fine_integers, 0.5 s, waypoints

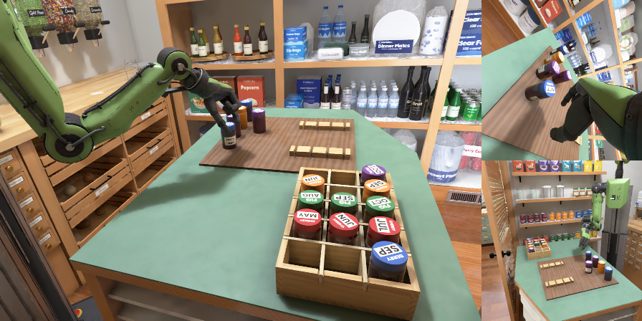R 539 -154 1008, 27 -38 -88, 81 59 0, 34, tips 15 13 124, 15 81 126, 7 44 74, -10 40 66. Base. Camera 204 -860 1293, 40 79 -46, 87 -48 -8
53943,-15397,100812,12214,23981,-3048,3438,1512,1280,12407,1524,8070,12559,664,4364,7437,-985,4018,6619,0,0,0

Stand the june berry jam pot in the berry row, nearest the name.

54042,-14829,100825,12004,24003,-2943,3451,1524,1278,12408,1525,8053,12556,665,4366,7448,-985,3982,6620,0,0,83
